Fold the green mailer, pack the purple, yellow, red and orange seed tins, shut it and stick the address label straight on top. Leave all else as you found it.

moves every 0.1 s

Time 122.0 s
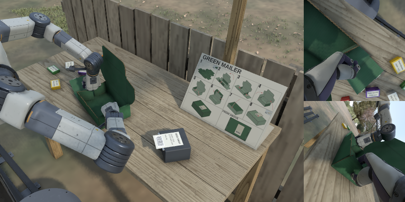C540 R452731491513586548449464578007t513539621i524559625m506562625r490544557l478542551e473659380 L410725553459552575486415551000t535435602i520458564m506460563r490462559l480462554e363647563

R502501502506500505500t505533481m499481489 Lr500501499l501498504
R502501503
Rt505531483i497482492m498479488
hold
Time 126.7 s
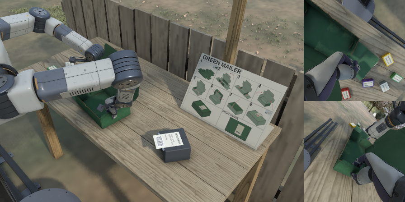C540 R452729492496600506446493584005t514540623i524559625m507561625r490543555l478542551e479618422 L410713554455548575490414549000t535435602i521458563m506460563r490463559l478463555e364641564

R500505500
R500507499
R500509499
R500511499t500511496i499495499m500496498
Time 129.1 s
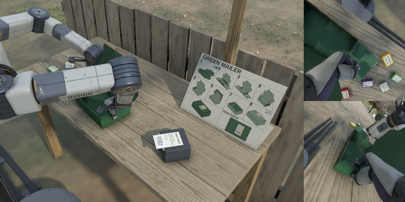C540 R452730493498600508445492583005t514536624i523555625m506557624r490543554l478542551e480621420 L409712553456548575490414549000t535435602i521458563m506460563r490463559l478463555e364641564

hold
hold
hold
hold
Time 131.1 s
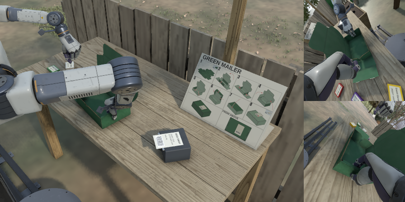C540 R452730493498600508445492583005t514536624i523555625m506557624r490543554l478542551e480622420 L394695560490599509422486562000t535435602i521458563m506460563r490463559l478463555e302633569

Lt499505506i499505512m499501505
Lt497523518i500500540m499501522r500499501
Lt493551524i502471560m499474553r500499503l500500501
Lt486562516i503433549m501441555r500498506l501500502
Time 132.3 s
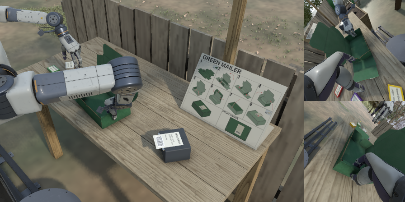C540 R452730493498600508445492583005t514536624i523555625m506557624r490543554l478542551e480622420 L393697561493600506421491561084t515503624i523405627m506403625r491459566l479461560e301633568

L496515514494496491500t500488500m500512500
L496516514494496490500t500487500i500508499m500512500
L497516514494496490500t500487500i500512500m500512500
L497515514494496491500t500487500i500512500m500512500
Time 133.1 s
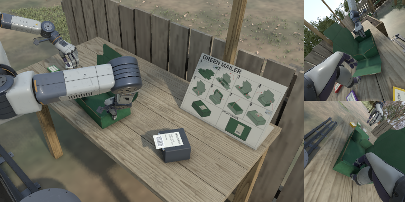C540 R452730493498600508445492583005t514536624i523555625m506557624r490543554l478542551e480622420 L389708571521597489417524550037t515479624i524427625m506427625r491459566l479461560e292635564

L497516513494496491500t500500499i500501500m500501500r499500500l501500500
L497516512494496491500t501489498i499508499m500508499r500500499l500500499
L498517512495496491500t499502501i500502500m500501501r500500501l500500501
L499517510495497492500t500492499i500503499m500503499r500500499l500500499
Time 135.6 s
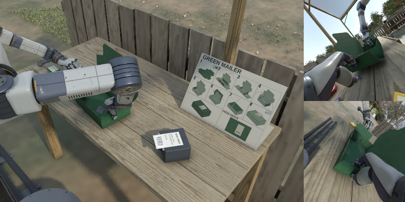C540 R452730493498600508445492583005t514536624i523555625m506557624r490543554l478542551e480622421 L395725567556576466435565539030t515476625i524431626m506431626r490460566l478461560e301655563

L513482484498506497500m500499500
L514483483498507497500
L516485483498507497500
L519487482497507497500
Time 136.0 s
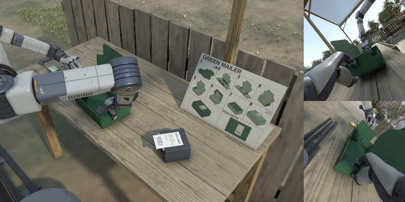C540 R452730493498600508445492583005t514536624i523555625m506557624r490543554l478542551e480622420 L400717559556572459443569543030t515476625i524431626m506431625r490460566l478461560e302654563

L521490482497507498500
L522494482498507498500
L523497481499506499500
L522500480499505500500
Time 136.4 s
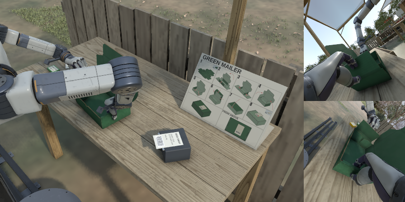C540 R452730493498600508445492583005t514536624i523555625m506557624r490543554l478542551e480622420 L408713550553570452448572547030t515476625i523432625m506430625r490460566l478461560e308656564

L522502479501504502500
L520507482505503506500
L517511485510501511500i500498500
L513514490512500513500
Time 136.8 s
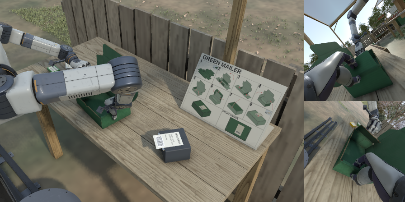C540 R452730493498600508445492583005t514536624i523555625m506557624r490543554l478542551e480622421 L415716542544579457443561555031t515476625i524430625m506430625r490460566l478461560e313656565

L510515494513500514500
L507515495513502514500e514483509
L506513496513503514500i500501500m500501500
L504512496513504514500i500501500
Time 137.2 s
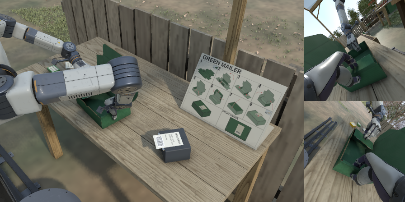C540 R452730493498600508445492583005t514536624i523555625m506557624r490543554l478542551e480622421 L416722540526593473435537567031t515476625i523430625m506430625r490460566l478461560e318650569

L504511496513504513500i500501500
L504510497514503513500
L504510498514502514500
L504510499514501514500t500499499
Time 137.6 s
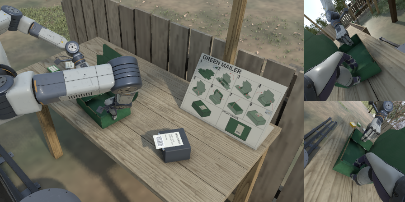C540 R452730493498600508445492583005t514536624i523555625m506557624r490543554l478542551e480622421 L416725539507599492434510574031t515477625i523430625m506430625r490460566l478461560e328641572

L504509499513500513500m500501500
L503506501508500508500
Lt500498500
L502503502t500497500i500502500m500502500
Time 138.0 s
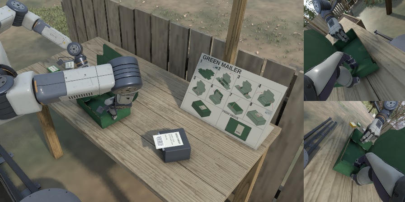C540 R452730493498600508445492583005t514536624i523555625m506557624r490543554l478542551e480622421 L416727539498600503434497575031t515476624i523430625m506430625r490460566l478461560e335635572

Lt500493499i500503499m500503499r500500498l501500498
L502503501500500500500r500500497
L501506501503500495500t501493499i500503500m500504499l501500497
L500508502506499490500t501492499i500503500m500505499r500500497
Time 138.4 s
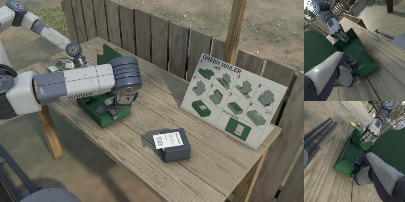C540 R452730493498600508445492583005t514536624i523555625m506557624r490543554l478542551e480622421 L415728539503600506433498574026t515474624i524433625m506432625r490460563l479461557e335635572

R501518496 L499509502508499488500t501493499m500504499r500500497l500500497
L500510502508500487500t500496500m500502500
L500510501508500487500t500499500r500499497l500500498
L500510501507500488500m500500501r499499499l500499499e487507499
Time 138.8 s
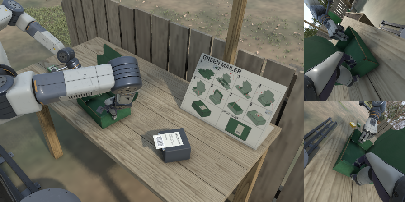C540 R452730493498600508445492583005t514536624i523555625m506557624r490543554l478542551e480622420 L415730540522596517433502574022t515472624i524434625m506434624r490459560l479461555e330635573

L500507501504500492500t500501500i500501500m500499501l500499500
L501505502501500497500i500500501r500500502l500500501
Ll500500502
Lt501500500i500501500r500500503
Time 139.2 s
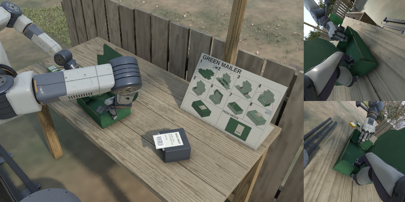C540 R452730493498600508445492583005t514536624i523555625m506557624r490543554l478542551e480622420 L415731539527594519433504574025t515473624i524432626m506433625r490459561l478460556e327637572

Lt501497499i500504498m500501499l501500502
L500503503498500499500t502483495i499510497m500508497r500500501l501500501e495504499
L500503504496500497500t502482495i499511497r500500499l501500499e490508498
L499504504494500496500t502482494i498511497m499508497l500500498e483515496
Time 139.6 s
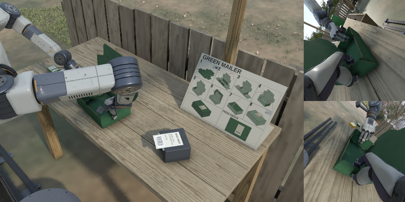C540 R452730493498600508445492583005t514536624i523555625m506557624r490543554l478542551e480622421 L415731540530594516434509574020t515470623i524434625m507435624r490458561l479460556e325638572

L499504505493500495500t502481494i498511497m499508497e477521494
L499504505493500494500t503480494i498512497m499509497r500500499
L499504505493500494500t503480494
L499504505493500494500t503479493i499513496m500511496l500499499
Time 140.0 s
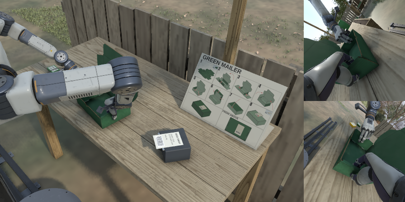C540 R452730493498600508445492583005t514536624i523555625m506557624r490543554l478542551e480622421 L415731540538592507435521573018t515468623i523435626m506435625r490458560l479460555e316647569

L499504505492499494500t503479492i498514495m500512495
L500505505492499494500t504477492i498516495m499514495r500501499
L500505505492499493500t504476491m499514494
L500505505492500493500
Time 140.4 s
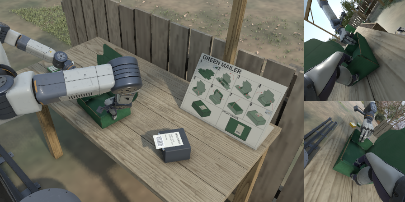C540 R452730493498600508445492583005t514536624i523555625m506557624r490543554l478542551e480622421 L414731540546589498438534570016t514468623i524437625m506436626r490458560l478459554e309655565

L500505505492500494500t505474490i498515494m499515493l501500499
hold
Lt505473490i497517494m499516492r500500499
Lt506473488i497517493m499517491r500500498l500500499
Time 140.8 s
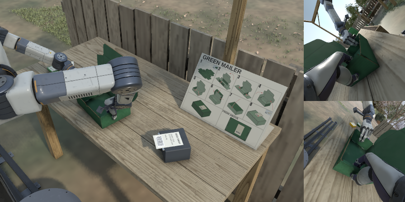C540 R452730493498600508445492583005t514537624i523555625m506557624r490543554l478542551e480622421 L414731541550587494439540569015t514466623i524437625m506436626r490457560l479459553e307659563

hold
Lt506471488i497518493m499518491
Lt507471487i497519492m499519490
Lt507470486
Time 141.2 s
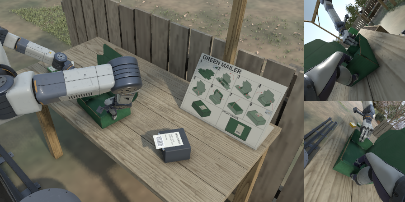C540 R452730493498600508445492583005t514537624i523555625m506557624r490543554l478542551e480622421 L414731541549587494439539569015t514466623i523437625m506436626r490457559l478459553e307659563

L502504503500499502500
L503504503503500504500t507468485i498520492m499520489l500499499
L503504503505500505500
L503504503505500505500t507467484i498521491m499521488r500500498
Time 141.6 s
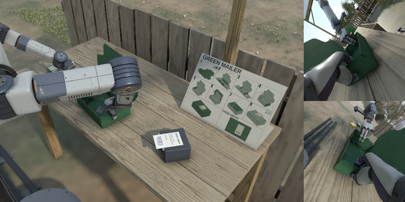C540 R452730493498600508445492583005t514537624i523556625m506557624r490543554l478542551e480622421 L414731541545589500438532571012t515465623i523438625m507438625r490457558l478458552e309656565

L503504502505500506500
L503503502505500506500t507466482
L502504501505500506500
L502503501505500507500
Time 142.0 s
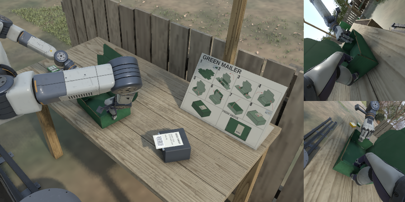C540 R452730493498600508445492583005t514537624i523555625m506557624r490543554l478542551e480622421 L414731541538592508436520574008t516463622i525441624m510440624r490457556l478458552e314650568

L503504500505500507500
L503504500505500507500t506464481i495522491m494522488l500500499
L503504500505500507500
L503504501505500506500e521483505
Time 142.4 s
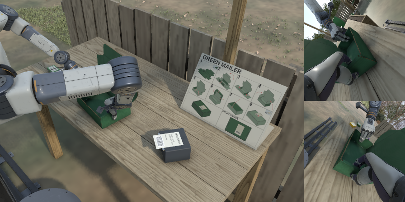C540 R452730493498600508445492583005t514537624i523556625m506557624r490543554l478542551e480622421 L414731541530594516435508575005t515463622i518443624m507443623r490457555l478458551e322640572

L503503502503500504500e511489503
Lt508463480m498518490
hold
hold
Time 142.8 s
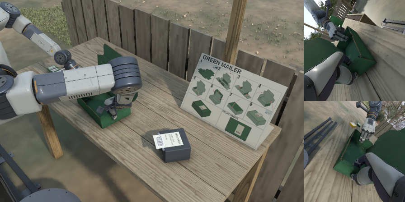C540 R452730493498600508445492583005t514537624i523556625m506557624r490543554l478542551e480622420 L414731541528594517435506575005t514463623i517443624m506443624r490457556l478458551e325638572

L504503505495500505500t508466482i503518492m499517491
L505503505490501509500t507473488i504515494m500513493r500500499
L505504505489501509500t505478491i502512495m499512494
L503506503490501508500t502481493i498508497
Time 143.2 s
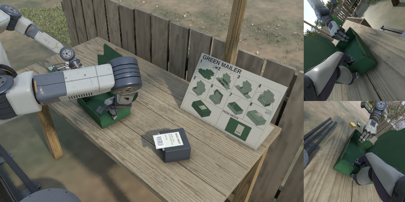C540 R452730493498600508445492583005t514537624i523556625m506558624r490543554l478542551e480622421 L415731541519598506435508576006t516464623i523444624m507443624r490456555l478458550e326641572

L503508503493500507500t502482494i498506498m498509496
L502510503494500506500t503483494i499505498m498507497
L502512504495500506500t503484494i500504498m498506497
L502514504495500507500t502483494i499505498m499504498
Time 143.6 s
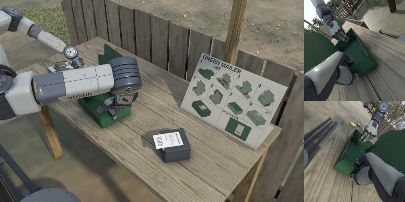C540 R452730493498600508445492583005t514537624i523556625m506558624r490543554l478542551e480622421 L415731541513599502436507576007t514466624i523444624m506444624r490457554l478458550e328642572

L501514504495499506500t503484494i499504498r499500502
hold
Lt503484495
Li500503499
Lt503485495m500503498
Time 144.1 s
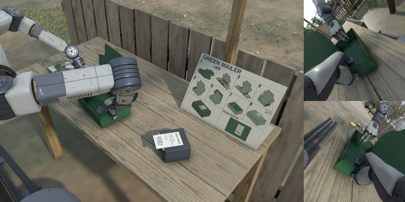C540 R452730493498600509445492583005t514537624i523556625m506558624r490543554l478542551e480622421 L416731541512599501435507576007t513467624i523445624m506444624r490457553l478458550e329642572

L500513502494500501500
L500513501492500499500i500502499r500500502
L500513502493499501500m500503499
L499514503497499504500t504485495m500502499
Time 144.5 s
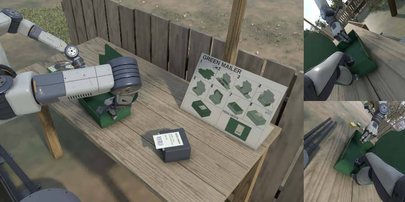C540 R452730493498600508445492583005t514537624i523556625m506558624r490543554l478542551e480622420 L416731541514599497436512576008t513468624i523445623m506444623r490457554l478458551e328644571

L499515503501499507500
L498517504502499508500t504485496
L498518504501499507500
L497518504499499505500
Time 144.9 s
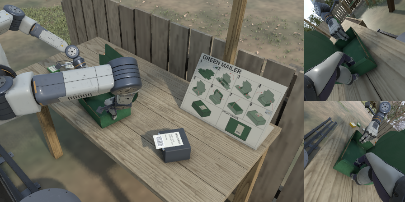C540 R451730493498600509445492583005t514537624i523556625m506558624r490543554l478542551e480622421 L416731542509599504435503576006t513466624i523445623m506444623r490457554l478458550e331641572

L497519503496500503500
L498519502494500501500
L498519502494499501500
hold
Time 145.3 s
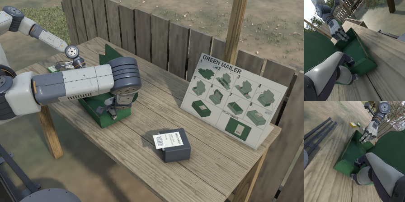C540 R451730493498600509445492583005t514537624i523556625m506558624r490543554l478542551e480622421 L416731542512599502436507576006t513467624i523445623m506445623r490457554l478458551e330642572

hold
L498519502494499503500t504483494i499503499m500503499r500500502
L498519502493499502500t505474489i498507497m500507496l501500501
L498520503496499504500t506470487i498508497m499508496
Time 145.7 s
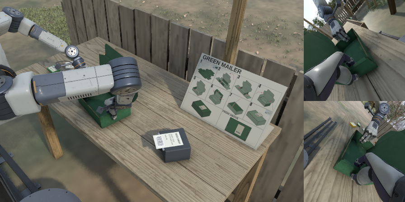C540 R451730493498600509445492583005t514537624i523556625m506558624r490543554l478542551e480622421 L416731541513599499435509576005t513467624i522447623m506446622r490456554l478458551e329643571

L498522503500499506500m499508496
L498523503502499508500
L498523503501499508500i499507497
L498523502
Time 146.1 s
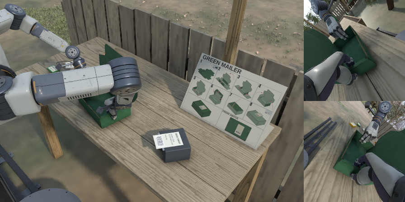C540 R451730492498600509445492583005t514537624i523556625m506558624r490543554l478542551e480622421 L416731542508599506435500576004t513465623i522447623m505446623r490457554l478458551e333640572

L498523502496499503500
hold
hold
L497518501496500504500t504478492i499506498m500506497r500500501
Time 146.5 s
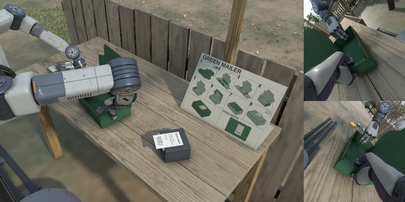C540 R451731492498600509445492583005t514537624i523556625m506558624r490543554l478542551e480622421 L416731542509599506435501576004t513465623i522447623m505446623r490457554l478458551e332640572

L497513501t501492498i500502499m500502499
L498509501t500501500i500499500m500499500r500501500
L498502501495500502500t500503500i500497500m500497500r500501500
L499488503489501497500t501505500i500495500m500495500r499500500
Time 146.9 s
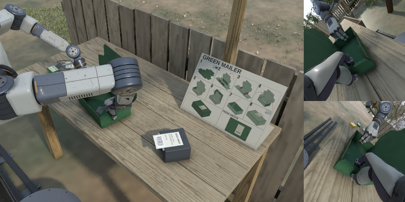C540 R451731492498600508445492583005t514537624i523556625m506558624r490543554l478542551e480622420 L415731541507600501436503576009t512467623i522444623m505443623r490457554l478458551e332640572

L501473506482501490500t502511500i501486501m500487501r500503503l500501501
L502461508478497484500t502509501m500488502r500502506l501503503
L501459507477492482500t502506501i501491502m501491502l501502505
L498463505482483484500i501496501r500500507l501501503
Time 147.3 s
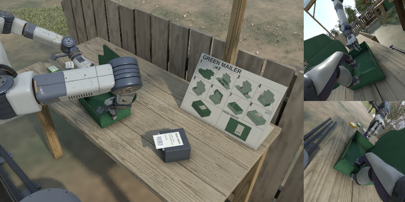C540 R451731493498600508445492583005t514537624i523556625m506558624r490543554l478542551e480622420 L415714542530592474435540565031t514477624i523431625m506430625r490459560l478461555e317645570

L496471501489475487500r500500505l500500502
L495476499493470490500r500500504l500500502
L496479498495468493500
L498479497497469496500r500500502
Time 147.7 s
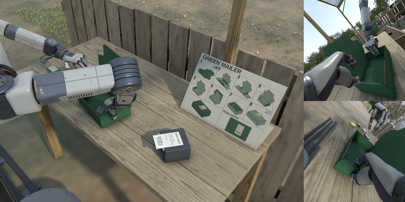C540 R451731493498600508445492583005t514537624i523556625m506557624r490543554l478542551e480622420 L413704542550585481422553533032t515477625i524430625m506430625r490459565l478461557e299643565

L501479496498471498500l501500502
L509471496498473500500
L518459495497473503500e507500503
L526450494497475507500l500500501e528502511
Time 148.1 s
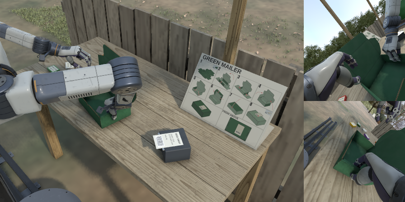C540 R451731493498600508445492583005t514537624i523556625m506558624r490543554l478542551e480622420 L417687539553585502415553493032t515477625i524430625m506430625r490459566l479461559e294643563

L530450492497480511500
L532450491497483513500
L532451492497484514500
L534451494497483513500e586490512
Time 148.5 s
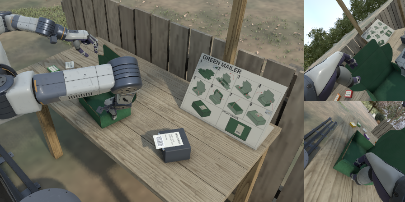C540 R451731493498600508445492583005t514537624i523556625m506557624r490543554l478542551e480622420 L429665535535593509412536469032t515477625i524430625m506430625r490460566l478461560e318645570

L536455496498483512500
L538470502498484509500
L539491510499486505500
L538506516500487502500
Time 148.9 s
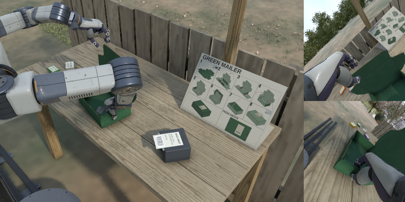C540 R451731492498600508445492583005t514537624i523556625m506558624r490543554l478542551e480622420 L443655536522597513417526450032t515477625i524430625m506430625r490460566l478461560e349639570

L536511518500489501500
L528510514500492500500
L515507507e507500498
hold
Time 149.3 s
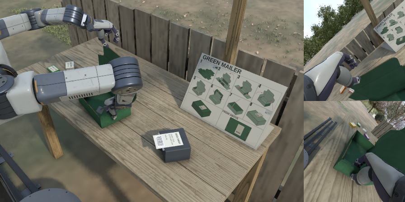C540 R451731493498600508445492583005t514537624i523556625m506558624r490543554l478542551e480622420 L452657540521597515423526442032t515477625i524430625m506430625r490460566l478461560e358640567

hold
hold
hold
hold
L504503503
